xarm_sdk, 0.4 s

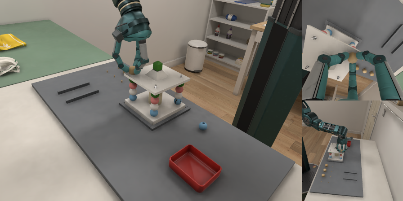R 476 252 155, 1 0 -100, 66 -75 1, 20, tips 0 -18 151, 16 9 151, -16 9 151. Base. Camera 426 835 429, -1 -83 -56, -100 -2 5
arm.set_servo_cartesian([475.7, 252.4, 155.0, 179.5, -0.1, 41.1])
arm.set_gripper_position(113)
arm.move_thumb(0.0, -18.3, 151.3)
arm.move_index(15.8, 9.1, 151.4)
arm.move_middle(-15.6, 9.0, 150.9)
base.move(0.0, 0.0, 0.0)

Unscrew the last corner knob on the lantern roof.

arm.set_servo_cartesian([475.6, 252.5, 154.9, 179.7, 0.2, 57.2])
arm.set_gripper_position(129)
arm.move_thumb(0.0, -20.5, 151.5)
arm.move_index(16.8, 9.1, 151.4)
arm.move_middle(-16.6, 9.0, 150.9)
base.move(0.1, 0.0, 0.0)
